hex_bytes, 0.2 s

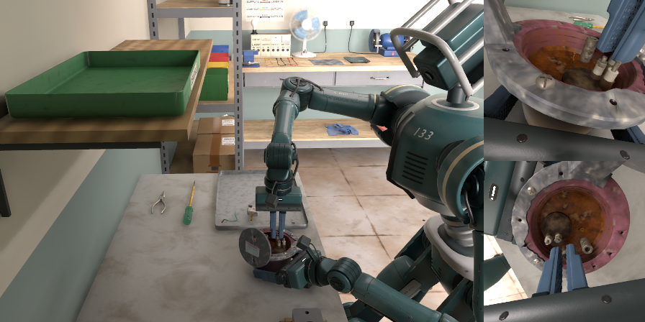R 85 605 954, 0 100 -2, -100 0 3, 8. L 70 679 927, -73 29 61, 64 -2 77, 99. Base. Camera 703, 0 39 92, 100 1 0

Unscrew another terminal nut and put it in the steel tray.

7E68148008007E89C9E25800800800800800800312800800800
